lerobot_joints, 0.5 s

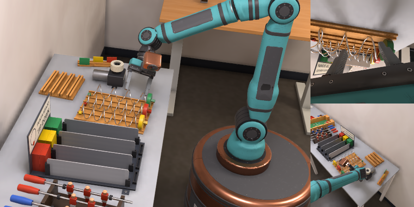R joints -12 -5 124 51 63 -130, 542 262 856, -2 71 -71, -90 -33 -30, 74. Base. Camera 51 1907 2013, 20 -79 -58, -95 -30 9
{"j1.pos": -12.1, "j2.pos": -5.3, "j3.pos": 123.6, "j4.pos": 51.2, "j5.pos": 63.3, "j6.pos": -129.8, "grip.pos": 67, "forward.pos": 0.0, "left.pos": 0.0, "turn_left.pos": 0.0}

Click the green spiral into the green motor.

{"j1.pos": -12.7, "j2.pos": -4.9, "j3.pos": 123.9, "j4.pos": 51.5, "j5.pos": 62.5, "j6.pos": -130.0, "grip.pos": 44, "forward.pos": 0.0, "left.pos": -0.2, "turn_left.pos": 0.0}
